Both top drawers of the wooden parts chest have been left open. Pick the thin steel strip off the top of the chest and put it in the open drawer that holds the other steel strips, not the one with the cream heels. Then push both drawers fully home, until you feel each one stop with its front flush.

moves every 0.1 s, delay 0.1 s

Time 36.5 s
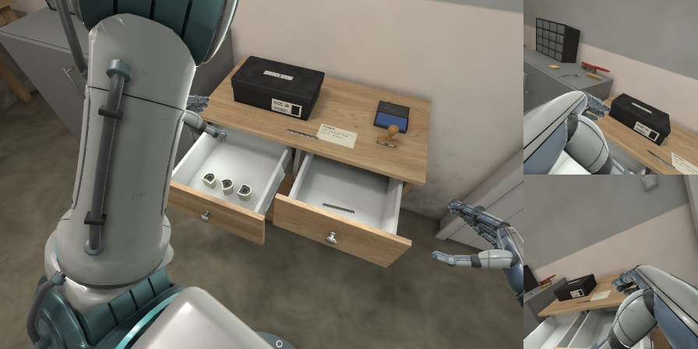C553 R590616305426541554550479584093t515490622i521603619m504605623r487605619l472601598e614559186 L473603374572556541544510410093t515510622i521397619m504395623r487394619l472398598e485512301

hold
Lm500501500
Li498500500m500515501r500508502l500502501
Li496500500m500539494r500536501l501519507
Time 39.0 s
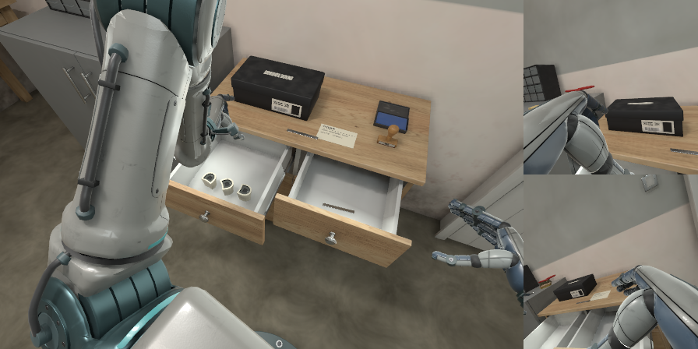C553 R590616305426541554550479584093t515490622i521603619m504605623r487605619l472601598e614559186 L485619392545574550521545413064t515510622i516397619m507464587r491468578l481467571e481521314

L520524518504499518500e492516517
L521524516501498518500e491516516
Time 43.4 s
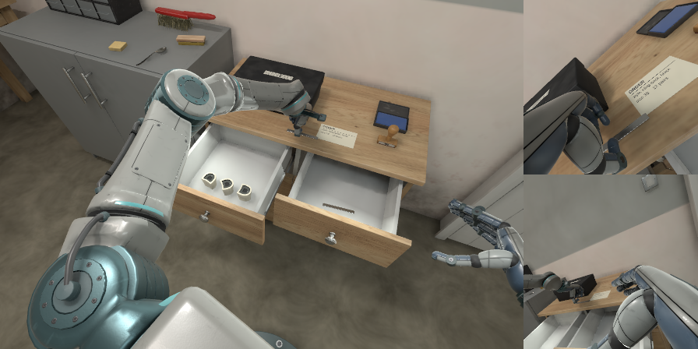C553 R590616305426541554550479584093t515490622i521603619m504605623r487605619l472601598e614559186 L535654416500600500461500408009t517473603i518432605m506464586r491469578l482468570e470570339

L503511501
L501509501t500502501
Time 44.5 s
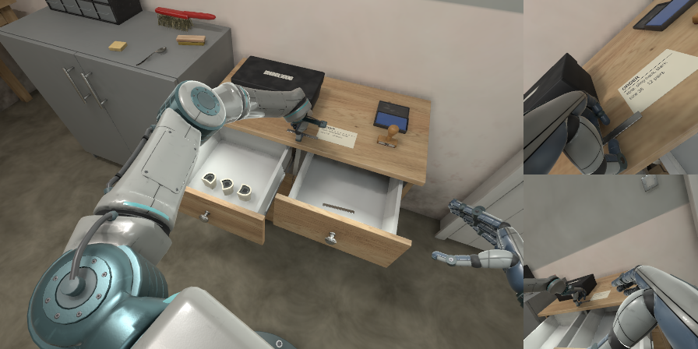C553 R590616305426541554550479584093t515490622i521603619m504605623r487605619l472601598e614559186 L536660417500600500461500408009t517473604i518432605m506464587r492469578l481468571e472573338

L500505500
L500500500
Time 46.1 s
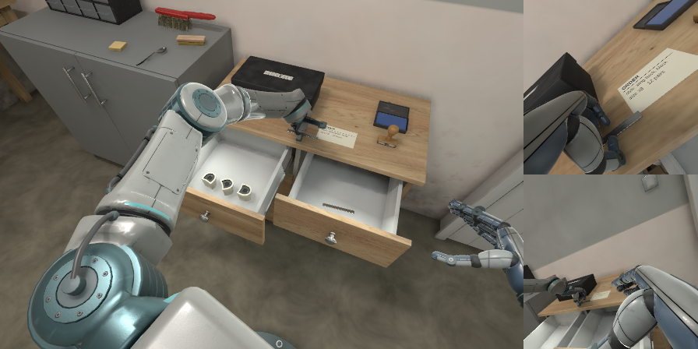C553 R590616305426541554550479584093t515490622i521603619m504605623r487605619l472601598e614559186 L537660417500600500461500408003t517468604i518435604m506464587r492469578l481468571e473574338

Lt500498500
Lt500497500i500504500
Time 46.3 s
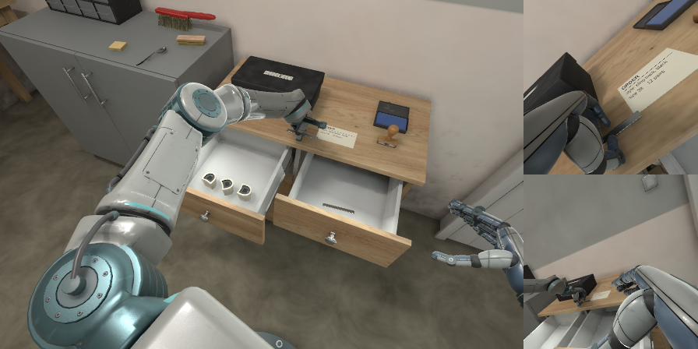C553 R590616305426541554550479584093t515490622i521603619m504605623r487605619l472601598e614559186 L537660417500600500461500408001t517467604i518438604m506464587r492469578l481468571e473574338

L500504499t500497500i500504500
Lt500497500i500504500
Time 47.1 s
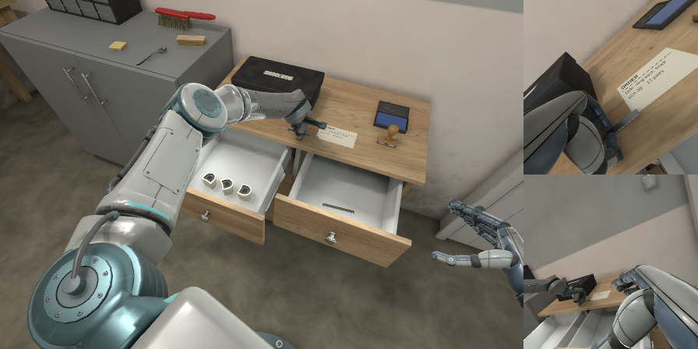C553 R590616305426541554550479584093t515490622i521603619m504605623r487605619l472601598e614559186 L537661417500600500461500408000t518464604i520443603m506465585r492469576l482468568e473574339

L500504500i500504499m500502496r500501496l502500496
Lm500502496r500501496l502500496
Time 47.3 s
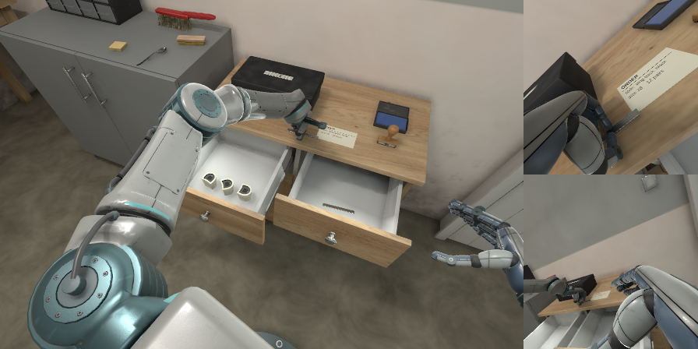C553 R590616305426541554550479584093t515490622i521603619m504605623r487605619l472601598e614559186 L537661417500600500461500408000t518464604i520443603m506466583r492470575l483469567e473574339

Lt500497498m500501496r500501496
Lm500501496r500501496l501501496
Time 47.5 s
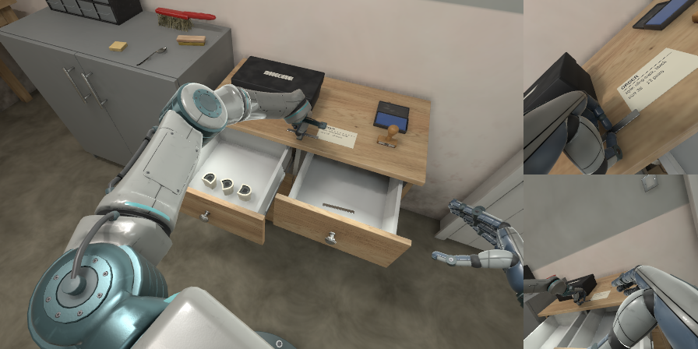C553 R590616305426541554550479584093t515490622i521603619m504605623r487605619l472601598e614559186 L537660417500600500461500408000t517463604i519443603m506467580r492470572l483469564e473574339

L500501501m500501496r500501496
L500499500
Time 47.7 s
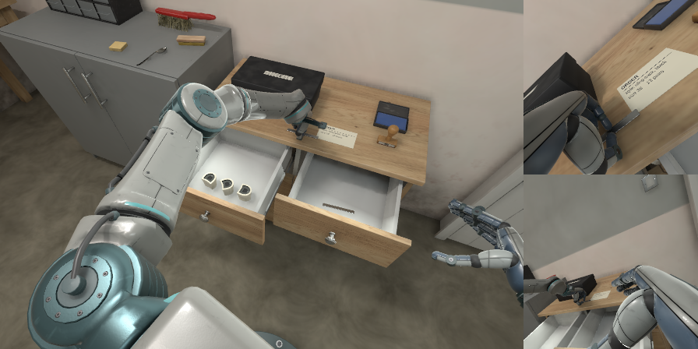C553 R590616305426541554550479584093t515490622i521603619m504605623r487605619l472601598e614559186 L537660417500600500461500408000t517463604i519443603m506468577r492471570l484470561e473574339

L499496500i501504498m500500497r500500496l500499499
L499491500
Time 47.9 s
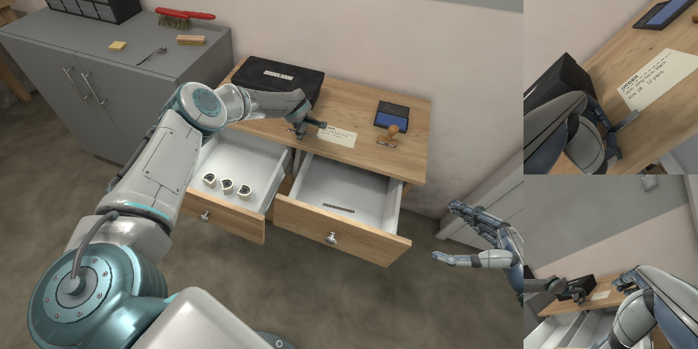C553 R590616305426541554550479584093t515490622i521603619m504605623r487605619l472601598e614558186 L537660417500600500461500408000t517463604i519443604m506468576r492471569l483470560e472573338

L501485497
L504481490m500500498r500500497
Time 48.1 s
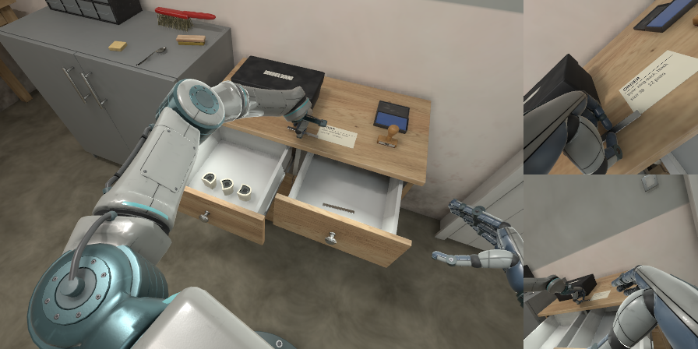C553 R590616305426541554550479584093t515490622i521603619m504605623r487605619l472601598e614559186 L537657416500600500461500408000t518463604i519443604m506468575r492471567l483469559e471571338

L507480481
L510487469
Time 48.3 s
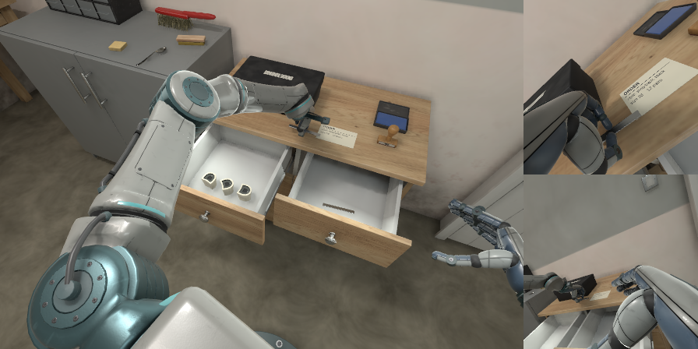C553 R590616305426541554550479584093t515490622i521603619m504605623r487605619l472601598e614558186 L538653414500600500461500408000t518463604i519443604m507468574r492471567l483469559e470569338

L514495459
L515499456500501500500
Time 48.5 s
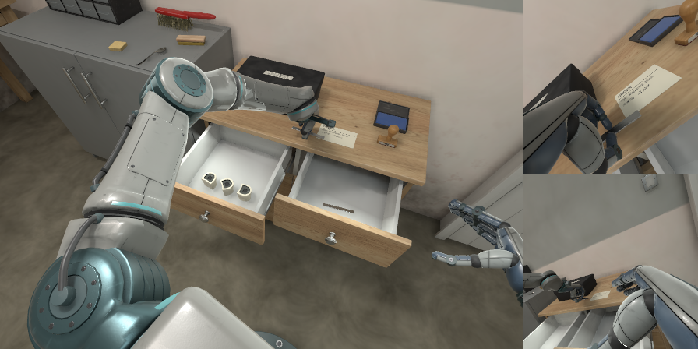C553 R590616305426541554550479584093t515490622i521603619m504605623r487605619l472601598e614559186 L541651404500600500461500408000t518463604i519443604m507468573r492471566l483469559e468561338

L516500455
L515500455
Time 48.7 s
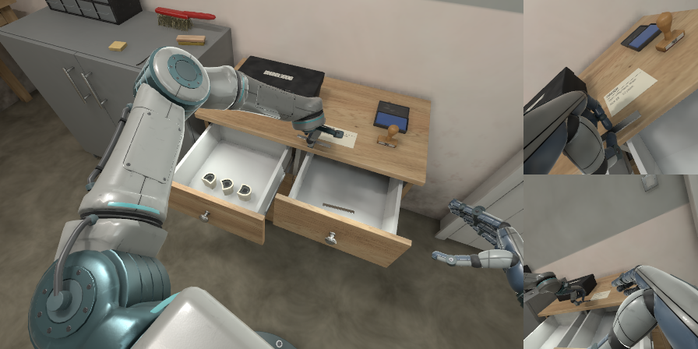C553 R590616305426541554550479584093t515490622i521603619m504605623r487605619l472601598e614559186 L543651397500600501460501408000t518463604i519443604m507468573r492471566l483469559e468559338

L516503455
L514512459
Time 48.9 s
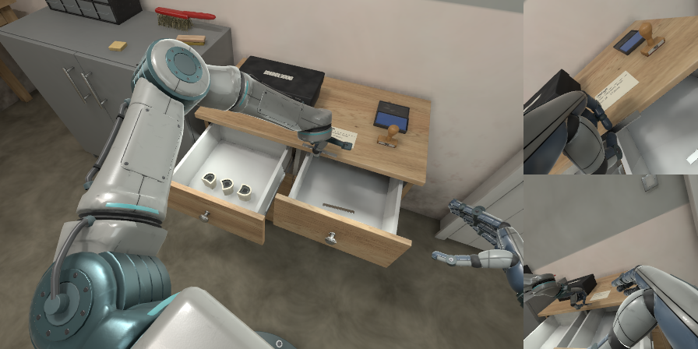C553 R590616305426541554550479584093t515490622i521603619m504605623r487605619l472601598e614559186 L547652384500600501460501408000t518463604i519443604m507468573r492471566l483469559e469555337

L511524466
L507536480e514520502
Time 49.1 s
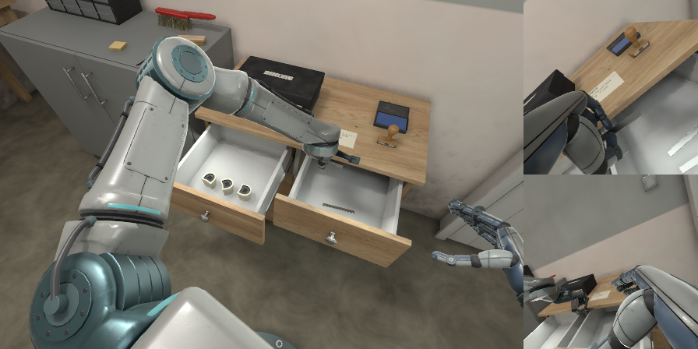C553 R590616305426541554550479584093t515490622i521603619m504605623r487605619l472601598e614559186 L550655378500600501460501408000t518463604i519443604m507468573r492471566l483469559e471555337

L503544492e513529503
L501547498e514533502
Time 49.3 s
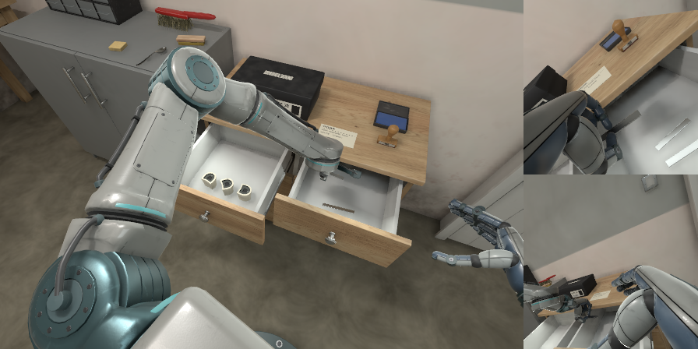C553 R590616305426541554550479584093t515490622i521603619m504605623r487605619l472601598e614558186 L551666375500600500460500408000t518463604i519443604m507468573r492471566l483469559e475562337

L501545501e514532500
Re500499500 L502542504e513533498
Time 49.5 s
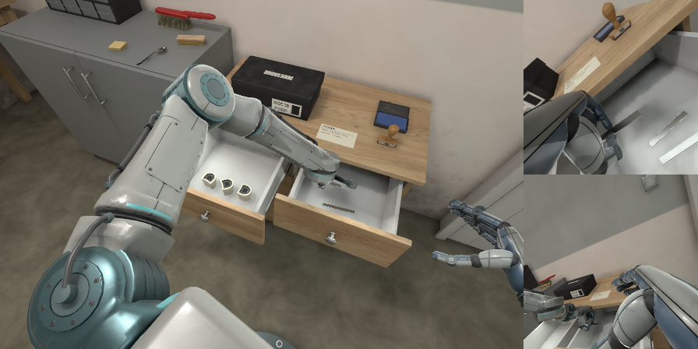C553 R590616305426541554550479584093t515490622i521603619m504605623r487605619l472601598e614558186 L551676375500600500460500408000t518463604i519443604m507468573r492471566l483469559e478569337

L503537508
L504534511
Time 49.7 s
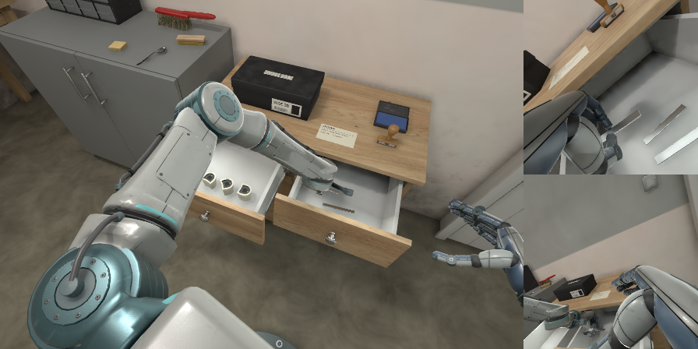C553 R590616305426541554550479584093t515490622i521603619m504605623r487605619l472601598e614558186 L552684376500600500460500408000t518463604i519443604m507468573r492471566l483469559e481576336

L505532512
L506530513
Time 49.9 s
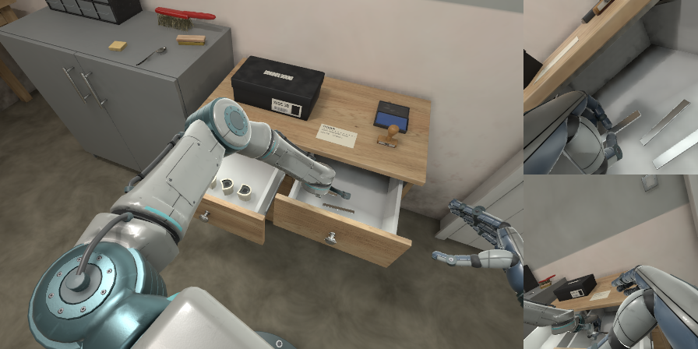C553 R590616305426541554550479584093t515490622i521603619m504605623r487605619l472601598e614558186 L552689378500600500460500408000t518463604i519443604m507468573r492471566l483469559e483579336

L505527512
L503519509
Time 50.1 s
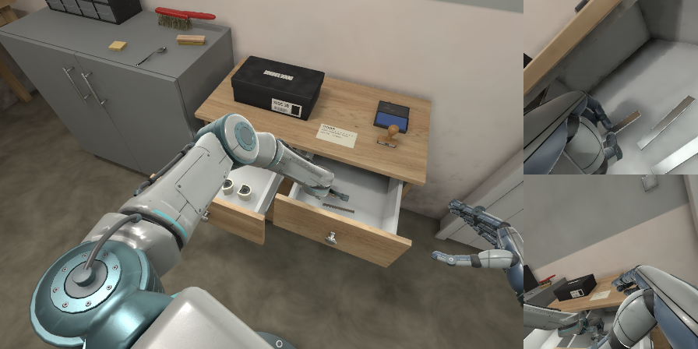C553 R590616305426541554550479584093t515490622i521603619m504605623r487605619l472601598e614558186 L554696381500600500460499408000t518463604i519443604m507468573r492471566l483469559e486585334

L502511506
L501505503
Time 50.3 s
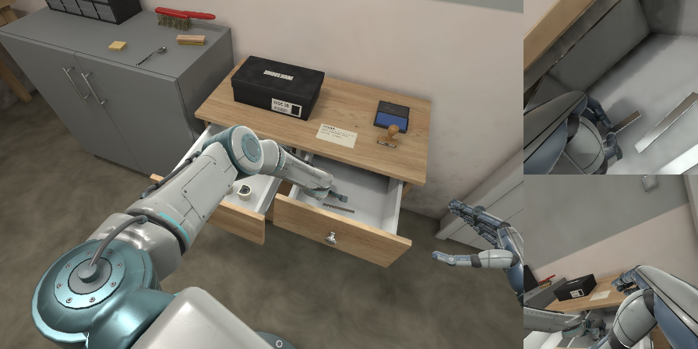C553 R590616305426541554550479584093t515490622i521603619m504605623r487605619l472601598e614558186 L554700382500600500460500408000t518463604i519443604m507468573r492471566l483469559e489592331

hold
hold
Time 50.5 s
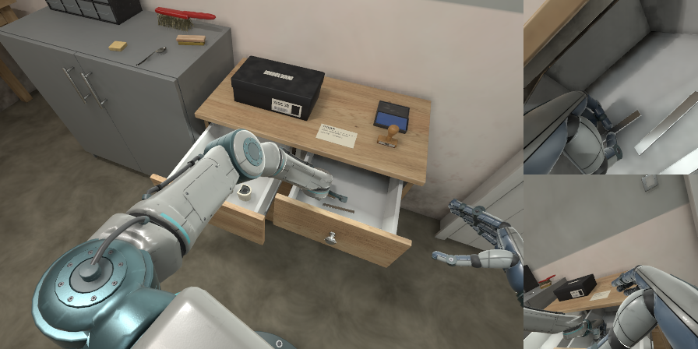C553 R590616305426541554550479584093t515490622i521603619m504605623r487605619l472601598e614558186 L554700383500600500460500408000t518463604i519443604m507468573r492471566l483469559e489592331

hold
L500501501
L500503501
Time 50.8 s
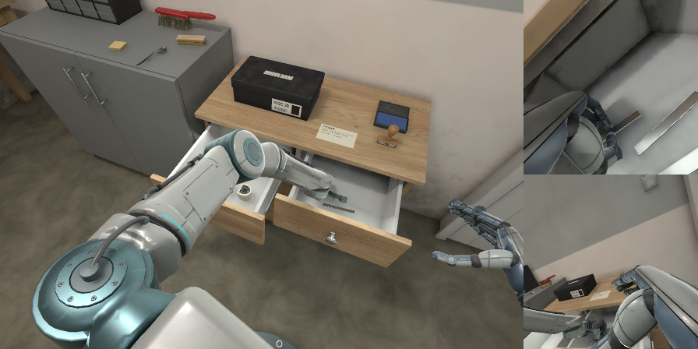C553 R590616305426541554550479584093t515490622i521603619m504605623r487605619l472601598e614558186 L554700383500600500460500408000t518463604i519443604m507468573r492471566l483469559e489592331

L500505500
L500505500
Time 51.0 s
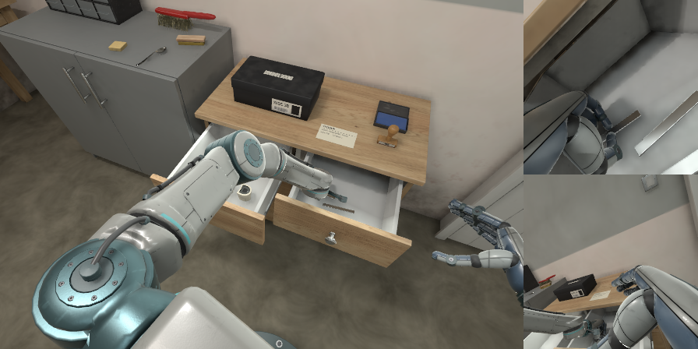C553 R590616305426541554550479584093t515490622i521603619m504605623r487605619l472601598e614558186 L554701383500600500460500408000t518463604i519443604m507468573r492471566l483469559e489593330

L500504500
L500504500
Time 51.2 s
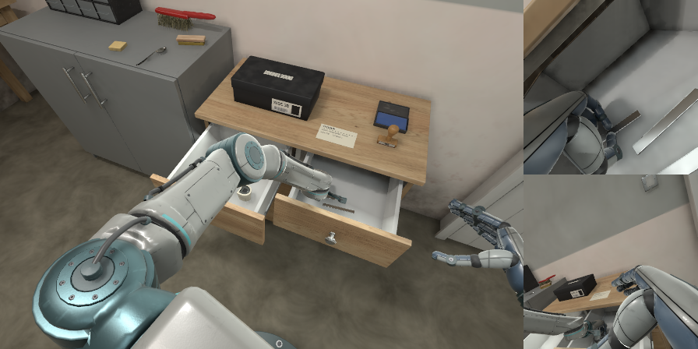C553 R590616305426541554550479584093t515490622i521603619m504605623r487605619l472601598e614558186 L554702383500600500460500408000t518463604i519443604m507468573r492471566l483469559e490594330

L500505500
L500505500
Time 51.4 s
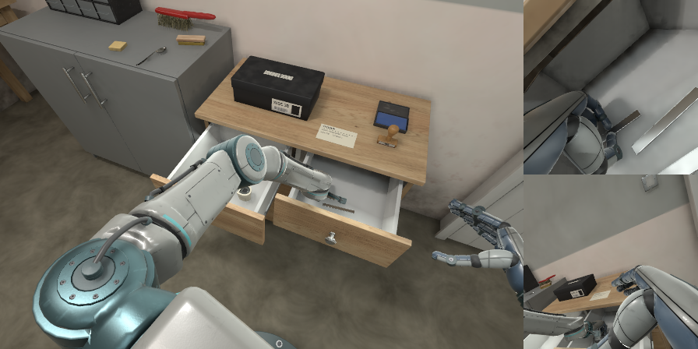C553 R590616305426541554550479584093t515490622i521603619m504605623r487605619l472601598e614558186 L554703383500600500460500408000t518463604i519443604m507468573r492471566l483469559e490595329

L500500500
Lt500498499i501505497r499499498l501500500
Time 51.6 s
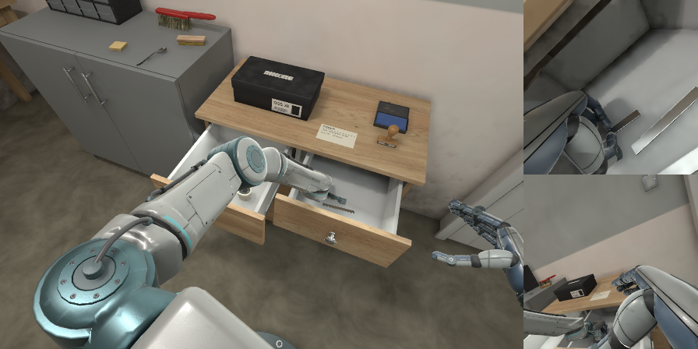C553 R590616305426541554550479584093t515490622i521603619m504605623r487605619l472601598e615558187 L555703383500600500460500408000t518463604i519443603m507468573r492471566l483469559e490595330

hold
hold
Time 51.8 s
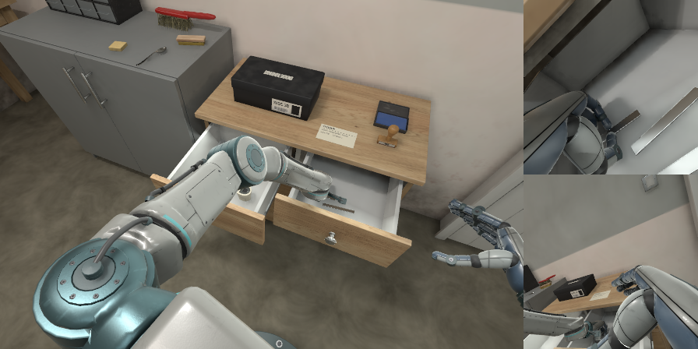C553 R590616305426541554550479584093t515490622i521603619m504605623r487605619l472601598e614558186 L555703383500600500460500408000t518463604i520443604m507468573r492471566l483469559e490595329

hold
hold
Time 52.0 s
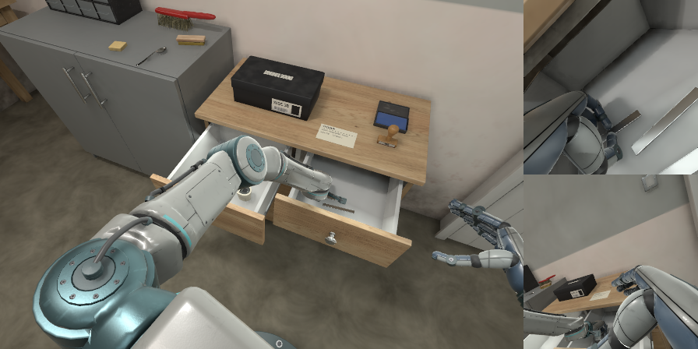C553 R590616305426541554550479584093t515490622i521603619m504605623r487605619l472601598e614558186 L555703383500600500460500408000t518463604i520443603m507468573r492471566l483469558e490595329

Lt500499499i500502499r500500499l500500501
Lt501500500i500500501r500501500l500500501
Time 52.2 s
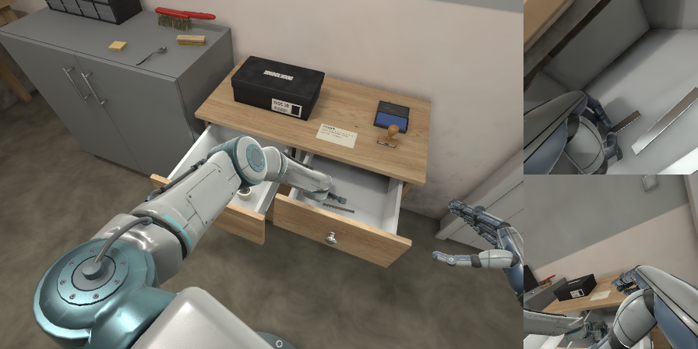C553 R590616305426541554550479584093t515490622i521603619m504605623r487605619l472601598e614558186 L554703383500600500460500408000t518463604i520443603m507468573r492471566l483469558e490595329

Lt500502500i500498500r499500500l501500500
Lt500505500i500496500r500499500l501500500
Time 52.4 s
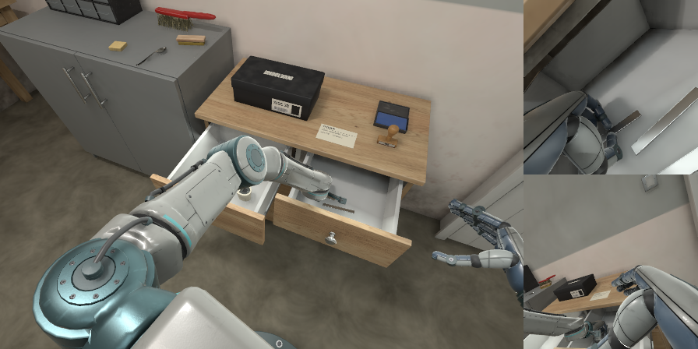C553 R590616305426541554550479584093t515490622i521603619m504605623r487605619l472601598e614558186 L554703383500600500460500408000t518463604i520443604m507468573r492471566l483469558e490595329

Lt500509500i499491501m500499504r500499503l500500502
Lt499508501m500498508
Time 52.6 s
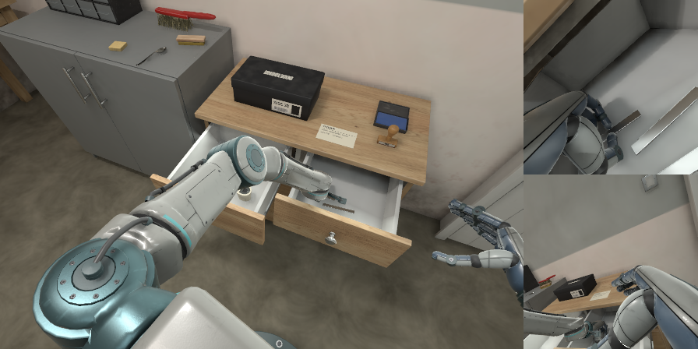C553 R590616305426541554550479584093t515490622i521603619m504605623r487605619l472601598e614558186 L554703383500600500460500408000t518466604i520440604m507468573r492471567l483469558e490595329

Lt499506501i499494502m500497509r500500503l500501506
Lt500502500i499496502m500497508r500500503l500501507
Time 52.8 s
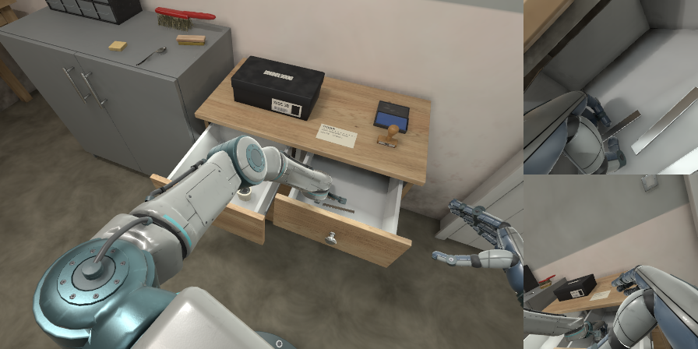C553 R590616305426541554550479584093t515490622i521603619m504605623r487605619l472601598e614558186 L555703383500600500460500408006t517472604i519435604m507467579r492470569l482469560e490595329

Lt500500499i498497501m500498506r500499503l500499508
Lt500498499i498497501r499499503
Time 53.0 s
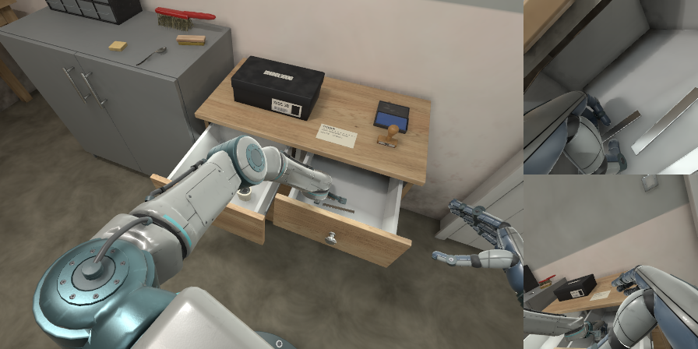C553 R590616305426541554550479584093t515490622i521603619m504605623r487605619l472601598e614558186 L555703383500600500460500408008t517473605i519435604m507465583r492470572l482470564e490595329

Lr499499503l500498504
Lr499499503
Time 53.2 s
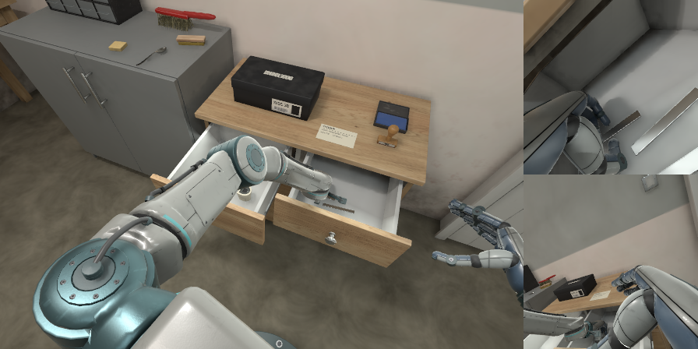C553 R590616305426541554550479584093t515490622i521603619m504605623r487605619l472601598e614558186 L555703383500600500460500408007t517472604i518434604m507464586r492469574l482469568e490595330

Lm500500501l501499502
L499498500r500500502l501499502
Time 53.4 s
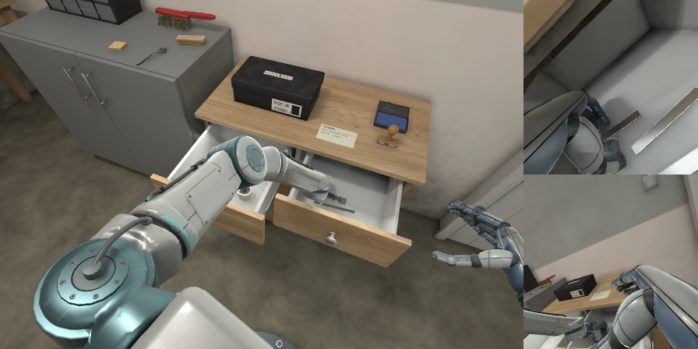C553 R590616305426541554550479584093t515490622i521603619m504605623r487605619l472601598e614558186 L555703383500600500460500408007t517471604i518434604m507464586r491468576l481468569e490595330

L499493499i498498502
L499484497i499499501
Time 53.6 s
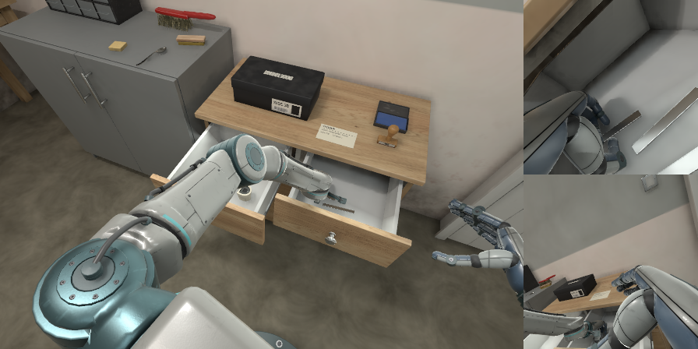C553 R590616305426541554550479584093t515490622i521603619m504605623r487605619l472601598e614558186 L554702383500600500460500408007t517471604i517432605m507464587r491468577l482468570e490594330

L499475495i500501499
L497467490
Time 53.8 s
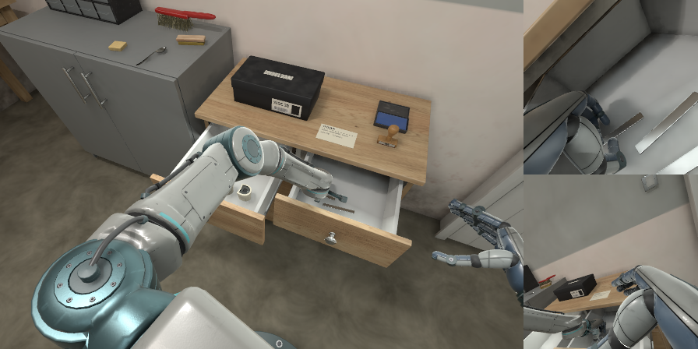C553 R590616305426541554550479584093t515490622i521603619m504605623r487605619l472601598e614558186 L554696382500600500460500408008t517471604i517432606m507464587r491468578l482468570e487588332

L494461484i500502499
L493455483i500501500
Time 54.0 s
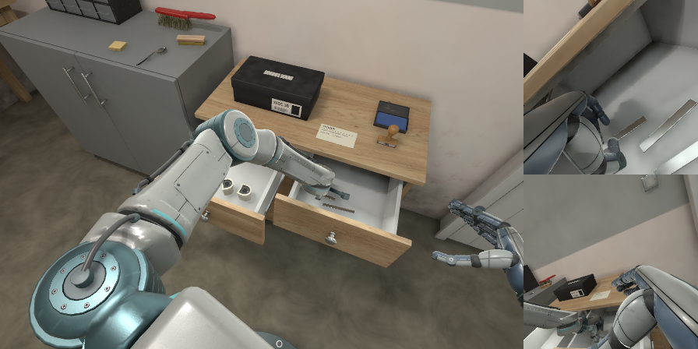C553 R590616305426541554550479584093t515490622i521603619m504605623r487605619l472601598e614558186 L553690380500600501460501408007t517471604i518433605m507464587r491468578l482468570e486584334

L494450485e481459507
L496449489e481460503
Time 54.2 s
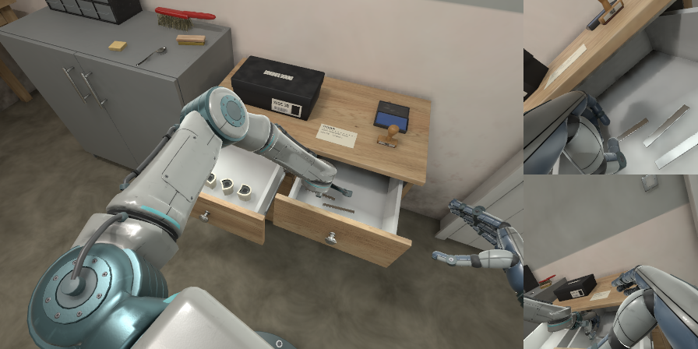C553 R590616305426541554550479584093t515490622i521603619m504605623r487605619l472601598e614558186 L551677375501600501460501408007t517471604i518433605m507464587r491468578l482468570e480570337

L497448492499500501500e482461500
L495453488501500500500
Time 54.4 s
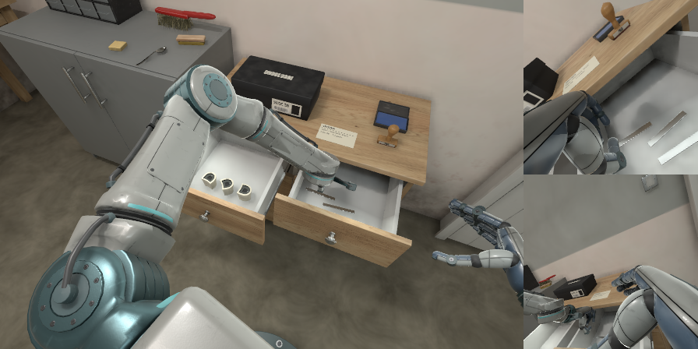C553 R590616305426541554550479584093t515490622i521603619m504605623r487605619l472601598e614558186 L551666373500600501460501408007t517471604i518433605m507464587r491468578l482468570e476561337

L492462477505501498500
L488475467509501496500
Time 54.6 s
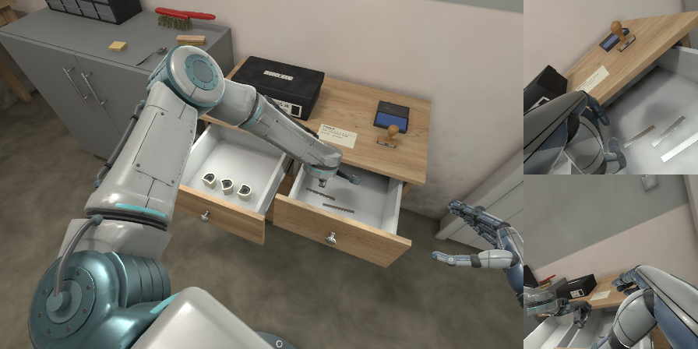C553 R590616305426541554550479584093t515490622i521603619m504605623r487605619l472601598e614558186 L549658369502600504460505409007t517471604i518433605m507464587r491468578l482468570e471555336

L485488461513502494500
L485497458515502493500e498496499
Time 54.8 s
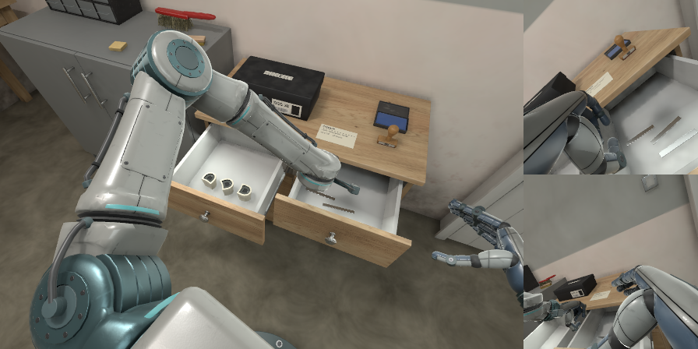C553 R590616305426541554550479584093t515490622i521603619m504605623r487605619l472601598e614558186 L546654361506599514459515410007t517471604i518433605m507464587r491468578l482468570e469551336

L485500456516502493500e509500499
L485502456516503492500e521502498
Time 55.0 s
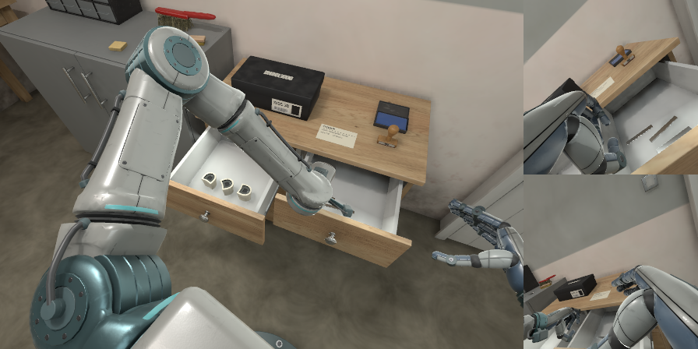C553 R590616305426541554550479584093t515490622i521603619m504605623r487605619l472601598e614558186 L543654352512596525459528413007t517471604i518433605m507464587r491468578l482468570e470551336

L485503456516503492500e536505495
L485510458515502493500
